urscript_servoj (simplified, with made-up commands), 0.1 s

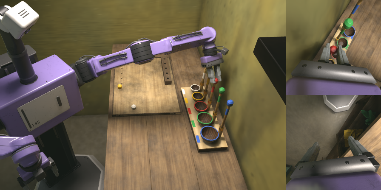R joints 158 40 38 133 -30 -76 81, 355 -161 182, 0 0 -100, 0 100 0, 94. L joints 123 29 -74 53 116 -106 117, 490 697 247, 54 -18 -82, -31 -95 0, 25. Torso joints 696. Base. Camera 930 -194 1058, -52 49 -70, 68 73 0
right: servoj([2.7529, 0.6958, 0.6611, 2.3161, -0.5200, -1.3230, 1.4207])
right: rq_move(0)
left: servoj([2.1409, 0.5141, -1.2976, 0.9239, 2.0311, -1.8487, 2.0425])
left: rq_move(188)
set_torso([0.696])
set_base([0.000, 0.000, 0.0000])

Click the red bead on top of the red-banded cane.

right: servoj([2.7534, 0.6966, 0.6606, 2.3168, -0.5207, -1.3228, 1.4207])
left: servoj([2.1483, 0.5155, -1.2991, 0.9168, 2.0267, -1.8531, 2.0517])
left: rq_move(255)
